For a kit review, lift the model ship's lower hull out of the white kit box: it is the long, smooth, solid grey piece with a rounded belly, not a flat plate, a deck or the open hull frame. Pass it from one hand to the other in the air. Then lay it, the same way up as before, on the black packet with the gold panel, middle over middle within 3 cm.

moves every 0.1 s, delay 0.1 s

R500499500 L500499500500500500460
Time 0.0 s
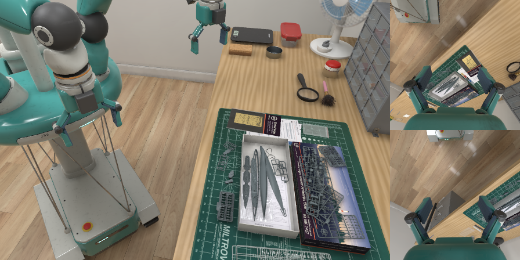C543 R447602357500600500582500557096e380530379 L513598446500600500582500557096e454516480

L503502497500502500460
L508508490500505499460
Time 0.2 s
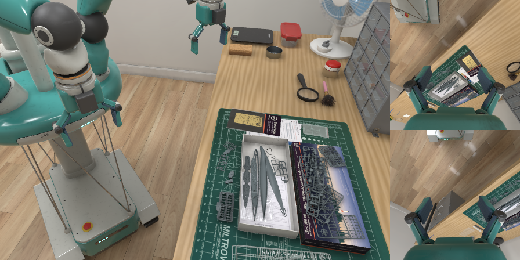C543 R447602357500600500582500557096e380530379 L513598446500600500583500556096e454516480

L515516482500509498500
L522522474500512498460
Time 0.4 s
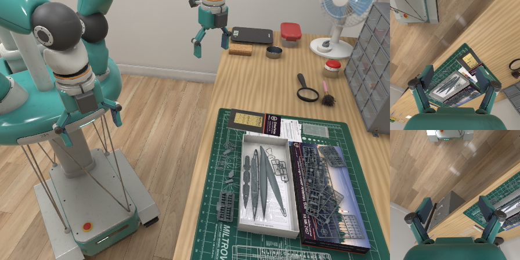C543 R447602357500600500582500557096e380530379 L515600443501600500585499552083e456517479

L527526469499515497460
L528528468499516497469
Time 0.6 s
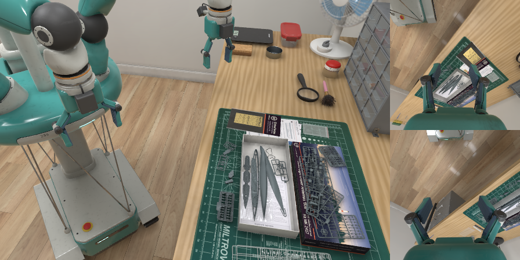C543 R447602357500600500582500557096e380530379 L520606437502600500590498543056e461520475

L528529468500516497500
R499498501 L528529467500516497500
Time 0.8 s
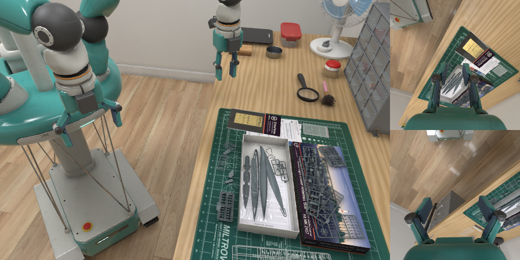C543 R447602357500600500582500557096e380530379 L527612430504600499595497532032e468524469

L528529466500516496500
L528528467500516496500
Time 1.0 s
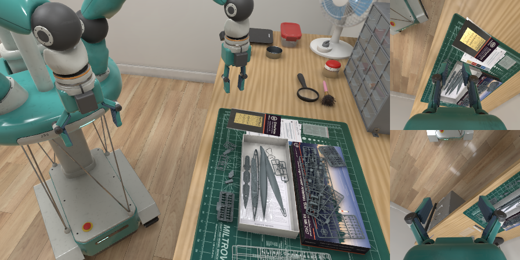C543 R447602357500600500582500557096e380530379 L533619423505600499598495521032e475530463

L529528467500516496500
L529529467500516496500
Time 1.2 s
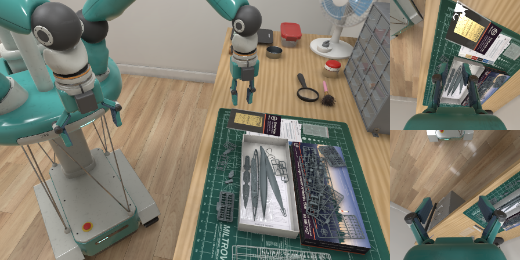C543 R447602357500600500582500557096e380529379 L539625416508600499599492509032e480537457

L527531468501514497500
L526533470501513497500
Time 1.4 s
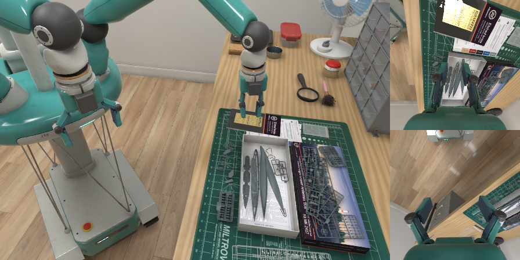C543 R447602357500600500582500557096e380529379 L544630410509600498600491500032e484545451

L524535473500511497500
L521537477500508497500
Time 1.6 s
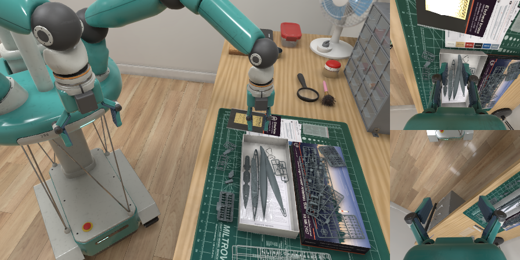C543 R447602357500600500582500557096e380529379 L551640402511599498599489488032e488556444

L516532483500504498500
L510523489
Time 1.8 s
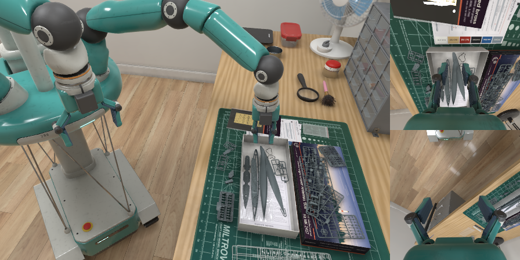C543 R447602357500600500582500557096e380529379 L555648397512599498598488483032e491567439

L505512495
L502504499
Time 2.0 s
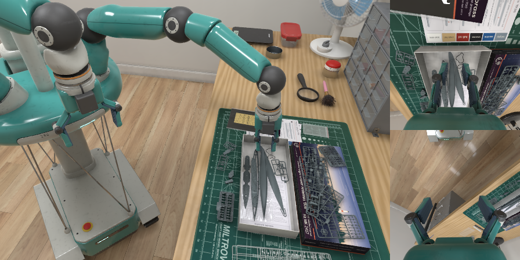C543 R447602357500600500582500557096e380529379 L556653395512599498598488482032e491575436

L501500500
hold
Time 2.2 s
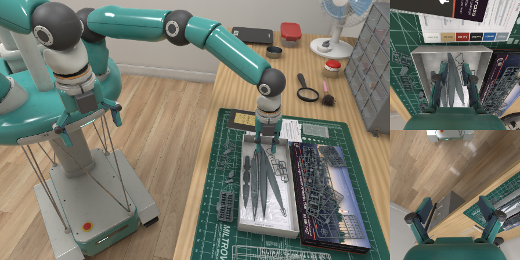C543 R447602357500600500582500557096e380530379 L557653395513599498598487482032e492577435

L500499500
hold
hold
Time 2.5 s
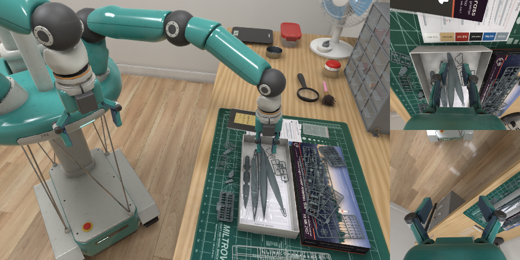C543 R447602357500600500582500557096e380530379 L557654395513599498598487482032e492577435

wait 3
L499497501
hold
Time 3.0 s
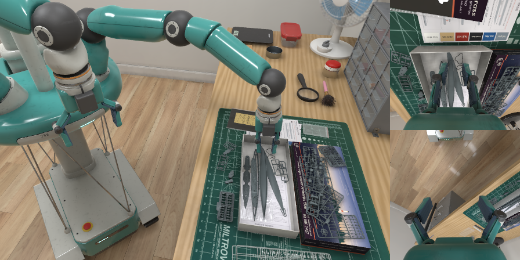C543 R447602357500600500582500557096e380530379 L557654395513599498598487482032e492577435

hold
hold
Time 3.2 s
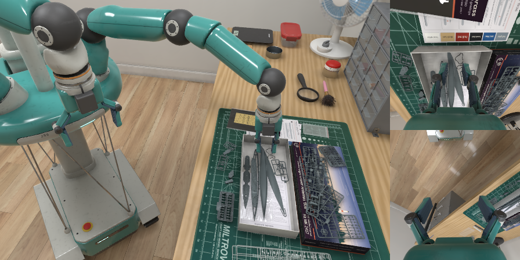C543 R447602357500600500582500557096e380530379 L557653395513599498598487482032e492577435

L500499501500500500488
L500499503
L499500505501500500500
L499500505
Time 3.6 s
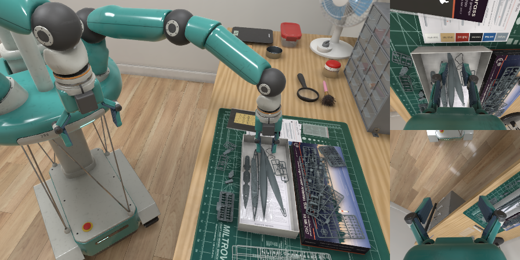C543 R447602357500600500582500557096e380530379 L557653395513599498598487482031e492577435

L498500505501499500500
L499500505
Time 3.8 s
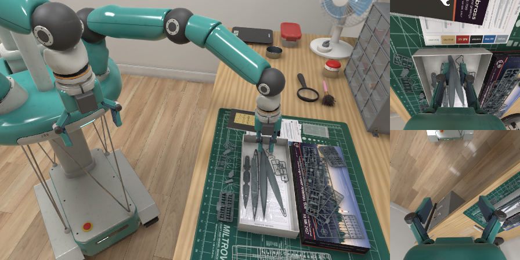C543 R447602357500600500582500557096e380530379 L557654396513599498598487482020e492576436

L499500505502499499500
L499501505
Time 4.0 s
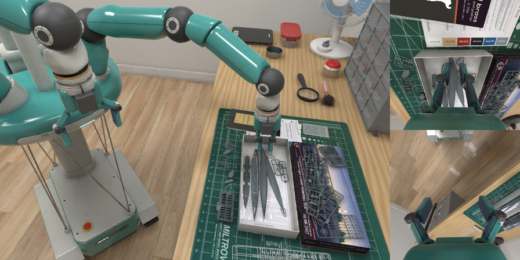C543 R447602357500600500582500557096e380530379 L556654397513599499598487483020e492575436

L498501504
L499502504
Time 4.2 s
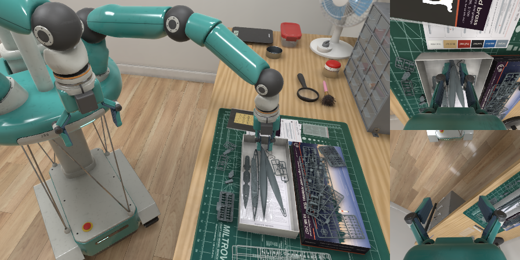C543 R447602357500600500582500557096e380530379 L556655398514599501598487483020e492575437

L500503502
L500504500
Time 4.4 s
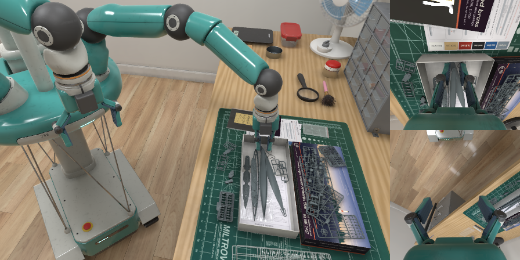C543 R447602357500600500582500557096e380530379 L556655399514599501598487483020e492574437

L500504500
L500503501
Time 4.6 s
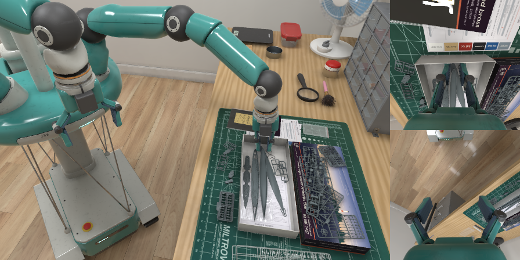C543 R447602357500600500582500557096e380530379 L556657399513599501598487483020e492575437

L500504501
L500506501
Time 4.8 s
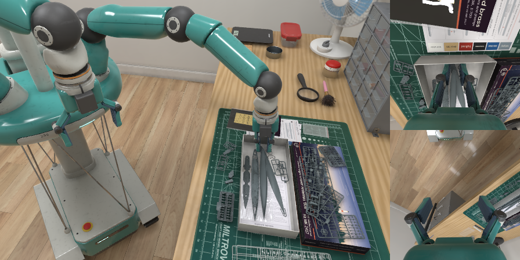C543 R447602357500600500582500557096e380530379 L556657399514599501598487483020e492575437

L500499500
hold
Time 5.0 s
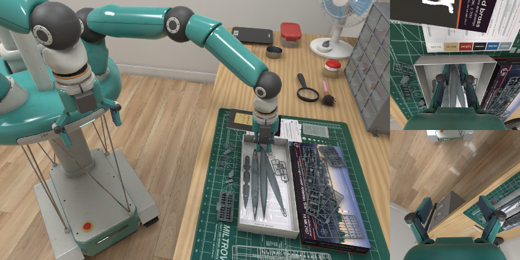C543 R447602357500600500582500557096e380529379 L556657399514599500598487483020e492576437

hold
hold
